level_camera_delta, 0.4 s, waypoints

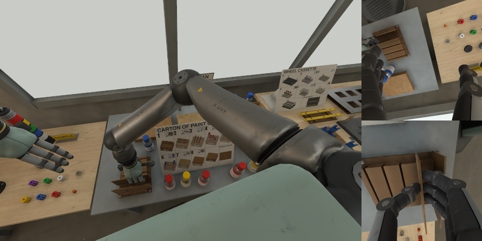R -203 699 190, 2 99 -11, 17 -11 -98, 0, tips 0 -9 144, 23 7 146, 0 7 146, -23 7 146. L -448 430 173, 1 100 -1, -98 1 18, 126, tips 0 76 145, 23 -74 147, 0 -74 147, -23 -74 147. Base. Camera 805, 0 79 61, 100 0 0

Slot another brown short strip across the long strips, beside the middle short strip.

R510345513500519501500t500507497i500495498m500497499r500497499 L500500500500500500500 B500500500
